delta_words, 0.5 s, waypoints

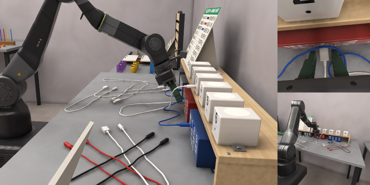R 156 310 982, 46 89 -5, -9 -1 -100, 28. Base. Camera 362, 0 28 96, 100 -1 0

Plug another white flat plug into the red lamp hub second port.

R left 28 up 29 away 78 ccw 7 tipright 3 open 1 B500500500
